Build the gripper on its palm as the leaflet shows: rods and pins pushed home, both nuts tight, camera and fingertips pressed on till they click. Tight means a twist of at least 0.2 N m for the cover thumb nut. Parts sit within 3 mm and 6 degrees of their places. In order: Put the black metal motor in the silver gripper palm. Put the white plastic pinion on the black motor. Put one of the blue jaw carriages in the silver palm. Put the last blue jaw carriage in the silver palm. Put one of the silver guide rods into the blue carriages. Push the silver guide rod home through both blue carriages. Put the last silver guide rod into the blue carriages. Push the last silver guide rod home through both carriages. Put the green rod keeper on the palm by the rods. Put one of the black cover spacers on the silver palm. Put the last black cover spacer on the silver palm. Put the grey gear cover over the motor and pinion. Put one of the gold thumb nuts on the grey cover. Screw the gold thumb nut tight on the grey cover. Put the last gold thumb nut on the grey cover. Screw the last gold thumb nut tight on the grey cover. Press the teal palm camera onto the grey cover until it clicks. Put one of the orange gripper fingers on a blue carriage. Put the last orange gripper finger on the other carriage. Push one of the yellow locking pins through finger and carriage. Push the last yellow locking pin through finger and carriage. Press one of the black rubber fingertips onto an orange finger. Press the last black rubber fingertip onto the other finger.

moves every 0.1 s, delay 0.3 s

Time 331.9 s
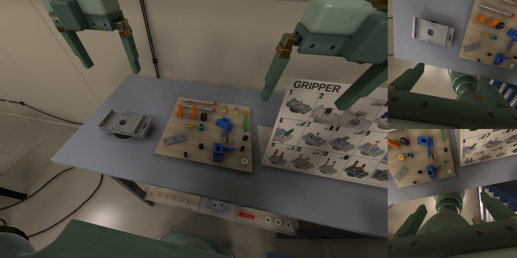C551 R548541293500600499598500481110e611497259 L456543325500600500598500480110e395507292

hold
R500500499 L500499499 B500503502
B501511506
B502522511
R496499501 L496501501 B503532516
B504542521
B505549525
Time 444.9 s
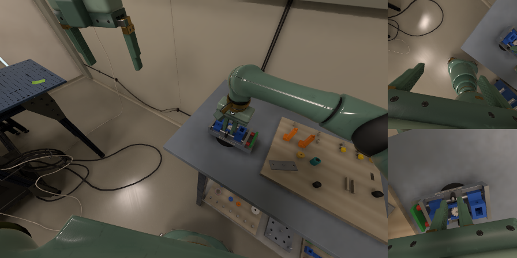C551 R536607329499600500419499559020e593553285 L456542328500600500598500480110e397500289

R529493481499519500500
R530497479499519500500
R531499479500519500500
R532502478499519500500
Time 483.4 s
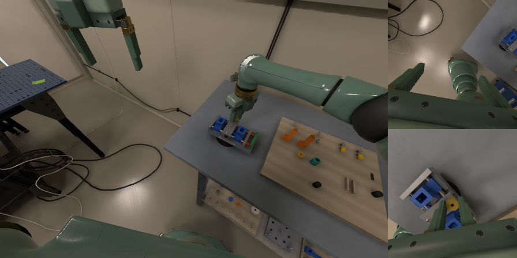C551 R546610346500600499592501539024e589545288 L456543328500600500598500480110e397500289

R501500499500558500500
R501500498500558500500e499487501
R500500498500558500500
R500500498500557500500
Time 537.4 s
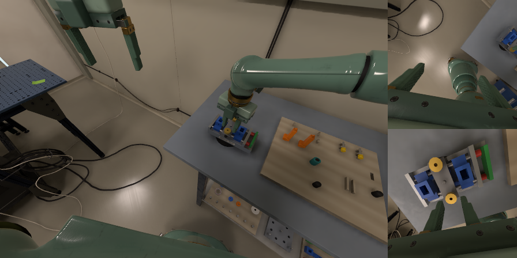C551 R536602329499600499575500434034e591529287 L456542328500600500598500480110e397500289

R523516503500494500500
R511515501
R503510500
hold
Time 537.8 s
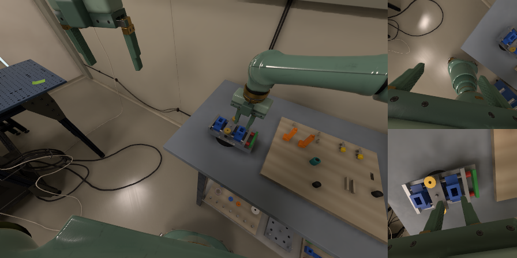C551 R547601331499600499581500442034e599529283 L456542328500600500598500480110e397500289

hold
hold
R500504500500499499500
R500509500
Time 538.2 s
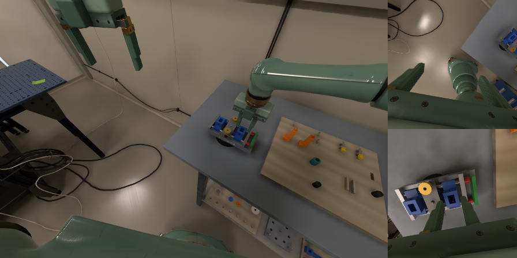C551 R550606331499600499583500444034e601532282 L456542328500600500598500480110e397500289

R500513500
R501512499
R502507498501500500500
R503502498
R502500498
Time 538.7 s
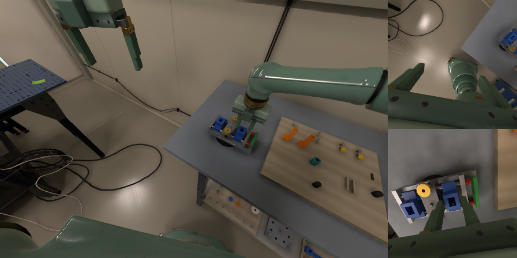C551 R550609331500600499583499445034e600534283 L456542328500600500598500480110e397500289

hold
hold
hold
hold
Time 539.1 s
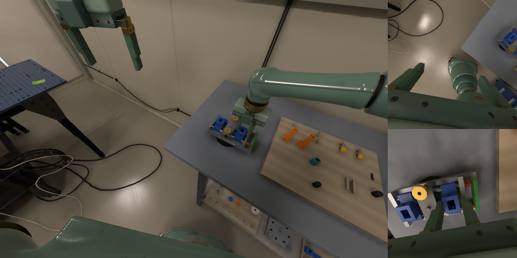C551 R551611331500600500583500445034e601535283 L456542328500600500598500480110e397500289

R500499500
R499498500
R499492500
R501485499
R511480495
R522480490500499500500
R536485485
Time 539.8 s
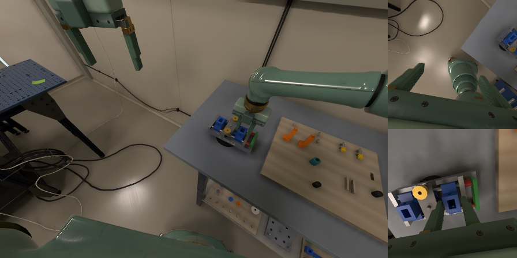C551 R551610331500600499583500445034e601534283 L456542328500600500598500480110e397500289

R545492481499499500508
R549497479499498500500
R550500479
R550501479499499500500
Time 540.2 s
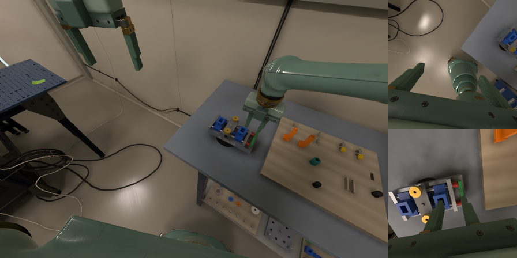C551 R560602327500600500584500445034e609530277 L456543328500600500598500480110e397500289

R550501479499499500500
R550502478500498500500
R549502479
R549504479499499500500
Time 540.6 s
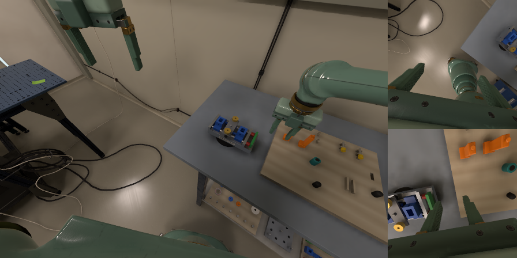C551 R581602319500600500585500447042e623531262 L456542328500600500598500480110e397500289

R549507480499499500500
R541512482500499499500
R532517486500499499500
R519519492
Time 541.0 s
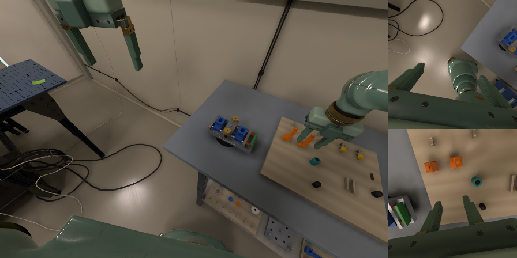C551 R602603310499600500586501449042e633533246 L456542328500600500598500480110e397500289

R507516498
R500509500
R499503500
hold
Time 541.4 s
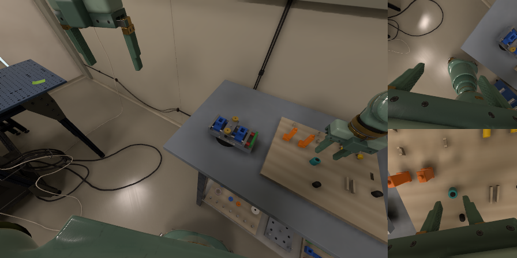C551 R616610304499600499587500450042e637537237 L456542328500600500598500480110e397500289

hold
hold
hold
hold
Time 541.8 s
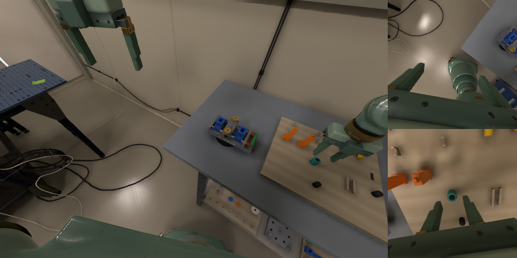C551 R616612304500600499587500450042e636538238 L456542328500600500598500480110e397500289

R499499500
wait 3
R500507500
R500514500
R500519500
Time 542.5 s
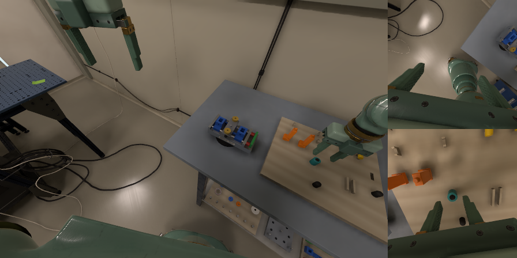C551 R616612304500600499587500450042e636538238 L456542328500600500598500480110e397500289

R500520499
R500517499
R500513499e499501503
hold
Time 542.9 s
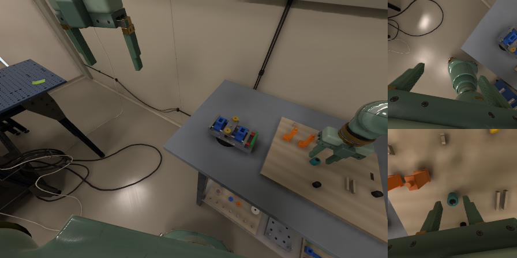C551 R616617305499600499587500450042e636540239 L456542328500600500598500480110e397500289

R500501500
hold
R500500500500500500460
R499499500500500500460
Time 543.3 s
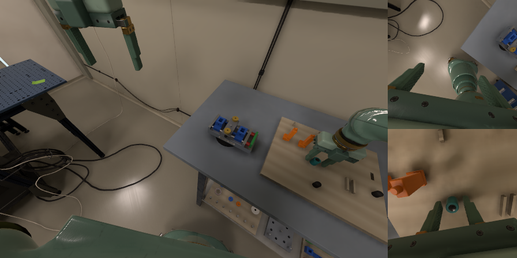C551 R616623304500600499587500450042e636541240 L456542328500600500598500480110e397500289

R499499500500500500473
hold
R500499499
R500494499
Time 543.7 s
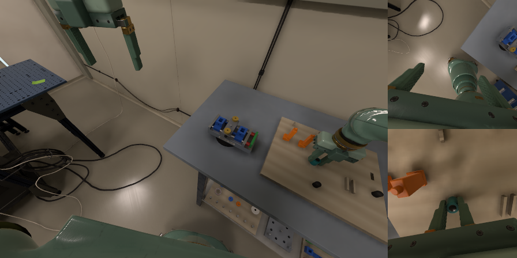C551 R616623304500600499587500450023e635541240 L456542328500600500598500480110e397500289

R500488500
R500484500
R500485499
R500490499
hold
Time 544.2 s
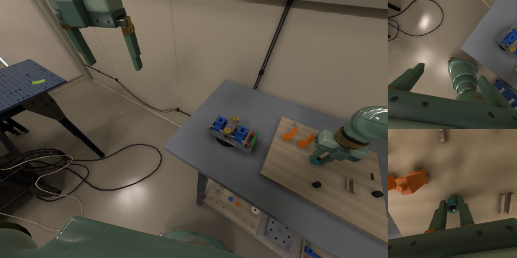C551 R616621304500600499587500450023e636540240 L456542328500600500598500480110e397500289

hold
hold
hold
R496492501500499500500
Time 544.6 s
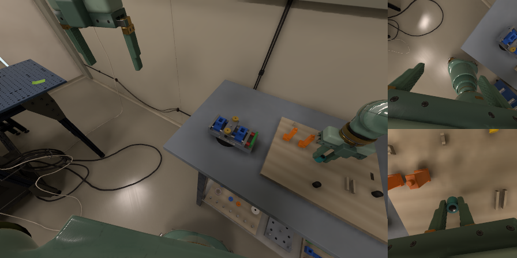C551 R616617304500600499587500450023e636539239 L456542328500600500598500480110e397500289

R490485504
R477481510500498500500
R464481516500497500500
R455483520500496500500
R452486521500496500500
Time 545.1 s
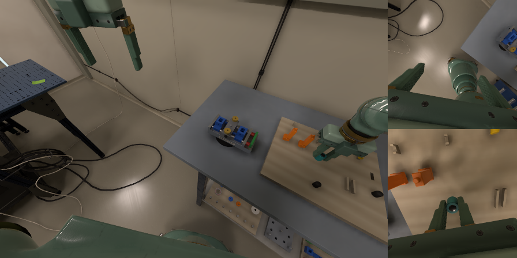C551 R614614305500600499587500451023e636538239 L456542328500600500598500480110e397500289

R451488521500497501500
R451489521500497501500
R450489521500497500500e474490535
R450489522501497500500e470489535
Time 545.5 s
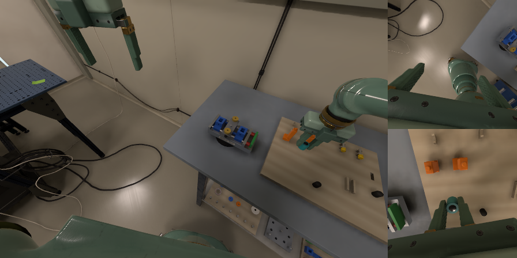C551 R596607313500600499590499456023e631535252 L456542328500600500598500480110e397500289

R451490522501497500500
R451490521500496501500
R451491521500496501500
R451492521501497500500
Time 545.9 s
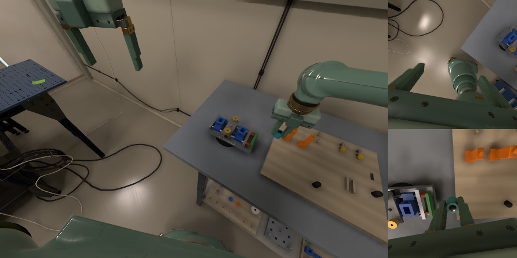C551 R575602322500600499591500459023e619531267 L456543328500600500598500480110e397500289

R452496521501497500500
R456500519501497500500
R469507513501497500500
R484512507
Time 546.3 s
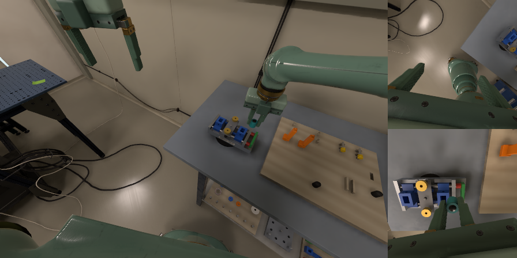C551 R554599332500600498593500464023e603529281 L456543328500600500598500480110e397500289

R495514502
R499512500
R500507499
hold
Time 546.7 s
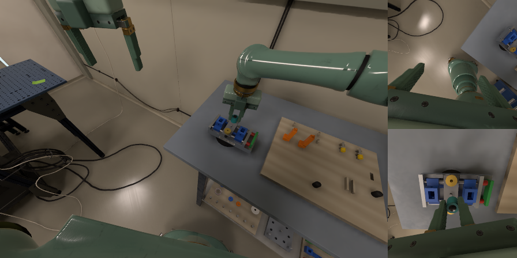C551 R541602338500600499595499468023e591532287 L456543328500600500598500480110e397500289

hold
hold
hold
R501504500
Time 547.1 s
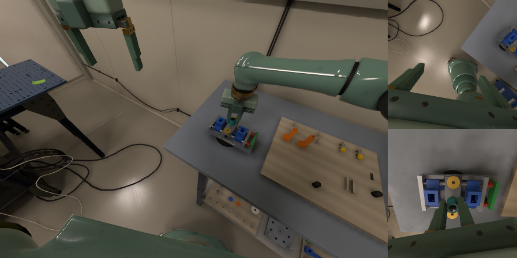C551 R540605338500600499595500468023e590534288 L456543328500600500598500480110e397500289

R501508500500500501500
R500509500
R500508500
R500508500
R500508500
